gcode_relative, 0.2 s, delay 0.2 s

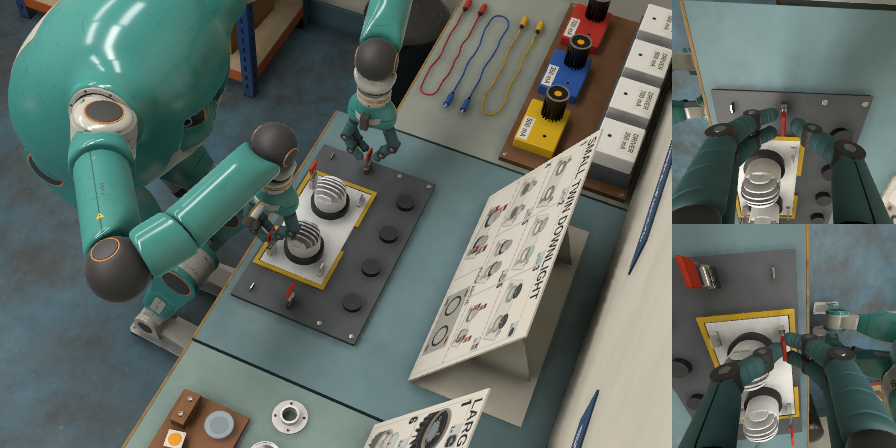R 400 -201 64, -7 -1 -100, -100 2 7, 0, tips 0 -8 144, 12 7 146, -12 8 146. L 476 48 55, 0 0 -100, 100 0 0, 13, tips 0 16 145, 12 -14 146, -12 -15 146. Base. Camera 878 -997 1347, -24 54 -81, 90 43 2

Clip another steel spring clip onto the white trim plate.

T1 G91 G1 X0.1 Y-0.1 Z-0.8 A0.0 B0.0 C0.0 S4.2
T1 M100 (thumb) 0.0 -6.3 1.8
T1 M100 (index) 0.0 5.8 1.6
T1 M100 (middle) 0.0 5.9 1.4
T2 G91 G1 X0.0 Y0.0 Z0.0 A0.0 B0.0 C0.0 S0.0
T2 M100 (thumb) 0.0 -3.3 0.0
T2 M100 (index) 0.0 3.8 0.1
T2 M100 (middle) 0.0 4.0 0.1
